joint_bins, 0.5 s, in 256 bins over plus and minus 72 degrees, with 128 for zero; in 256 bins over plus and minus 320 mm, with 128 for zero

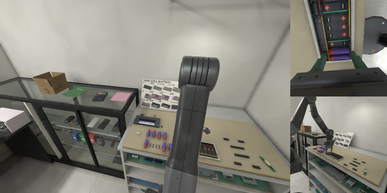R joints -5 37 103 0 40 85, 481 -31 906, 0 0 -100, -99 -17 0, 69. Torso joints 486. Base. Camera -84 34 1552, 80 33 -50, 38 -93 0

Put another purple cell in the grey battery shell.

101 127 120 128 136 155 178 128 128 128 128
